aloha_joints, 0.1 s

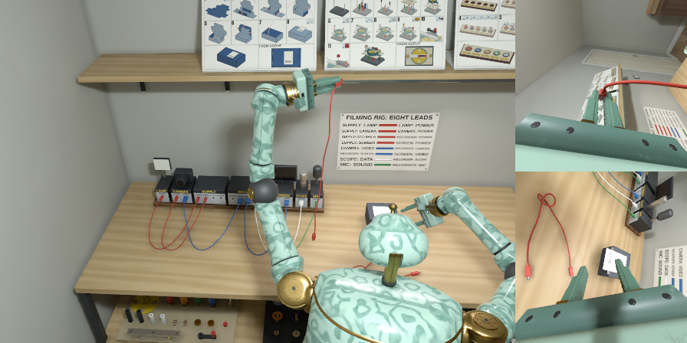R joints 96 29 -60 90 114 -85 121, 624 -35 190, 25 64 -72, 54 52 66, 50. L joints 142 35 -33 58 132 -90 104, 488 234 746, 52 -85 12, 17 -4 -98, 11. Torso joints 186. Base. Camera -699 16 1262, 77 31 -57, 34 -94 -4
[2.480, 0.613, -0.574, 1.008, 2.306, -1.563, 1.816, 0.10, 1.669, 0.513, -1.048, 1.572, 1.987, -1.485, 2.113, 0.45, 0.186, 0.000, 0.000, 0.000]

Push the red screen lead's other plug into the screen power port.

[2.480, 0.613, -0.575, 1.008, 2.306, -1.563, 1.816, 0.00, 1.669, 0.513, -1.048, 1.572, 1.987, -1.485, 2.113, 0.45, 0.186, 0.000, 0.000, 0.000]
